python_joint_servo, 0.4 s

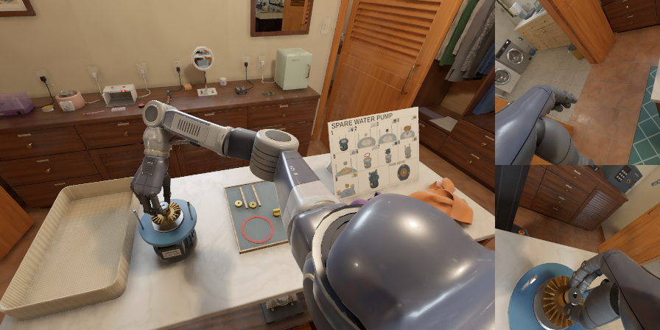R joints 26 82 -78 45 113 -102 -100, 531 -148 186, 0 0 -100, -55 84 0, 21, tips 15 26 125, 24 63 126, 6 62 126, -10 40 66, -22 39 60. L joints 95 86 -59 113 76 -90 33, 380 443 316, 0 0 -100, -94 -35 -1, 96, tips 15 12 123, 21 -106 124, 4 -106 125, -13 -107 122, -28 -104 102. Torso joints 643. Base. Head -43 40. Camera 80 -40 660, 57 -53 -63, -68 -73 0
right.servo_j([0.458, 1.437, -1.358, 0.790, 1.972, -1.779, -1.747])
right.gripper.move(0.021)
right.move_thumb(0.015, 0.026, 0.125)
right.move_index(0.024, 0.063, 0.126)
right.move_middle(0.006, 0.062, 0.126)
right.move_ring(-0.010, 0.040, 0.066)
right.move_little(-0.022, 0.039, 0.060)
left.servo_j([1.654, 1.507, -1.033, 1.967, 1.326, -1.571, 0.579])
left.gripper.move(0.096)
left.move_thumb(0.015, 0.012, 0.123)
left.move_index(0.021, -0.106, 0.124)
left.move_middle(0.004, -0.106, 0.125)
left.move_ring(-0.013, -0.107, 0.122)
left.move_little(-0.028, -0.104, 0.102)
torso.move(0.643)
base.move(0.000, 0.000, 0.000)
head.move(-0.745, 0.700)

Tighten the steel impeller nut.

right.servo_j([0.462, 1.436, -1.357, 0.793, 1.970, -1.774, -1.741])
right.gripper.move(0.004)
right.move_thumb(0.016, 0.036, 0.123)
right.move_index(0.023, 0.058, 0.125)
right.move_middle(0.006, 0.058, 0.125)
right.move_ring(-0.010, 0.040, 0.063)
right.move_little(-0.021, 0.039, 0.057)
